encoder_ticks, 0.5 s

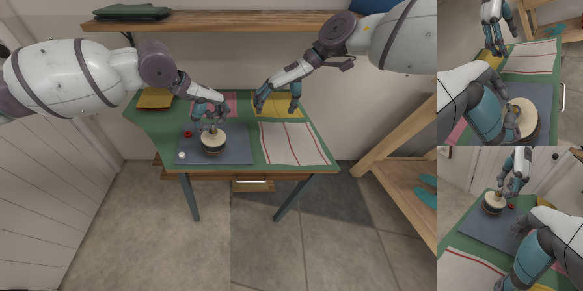R joints -33 128 63 96 -46 56 122, 744 -207 896, -1 0 -100, 9 100 0, 96, tips 21 -1 153, 34 116 155, 9 116 155. L joints 120 48 -84 117 83 -56 19, 666 20 876, -10 -8 -99, -60 80 0, 16, tips 24 -33 133, 26 -84 135, 9 -54 92. Torso joints 290. Base. Head 0 48. Camera 254 0 1237, 67 0 -74, 0 -100 0
1674,3500,2760,3139,1519,2684,3434,96,21,-1,153,34,116,155,9,116,155,3413,2590,1098,3377,2998,1408,2265,16,24,-33,133,26,-84,135,9,-54,92,290,0,0,2048,2049,2594

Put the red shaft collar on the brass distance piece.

1674,3500,2760,3139,1519,2684,3434,96,21,-1,153,34,116,155,9,117,155,3431,2592,1116,3373,3026,1385,2259,16,24,-32,133,26,-84,135,9,-54,93,290,0,0,2048,2047,2594
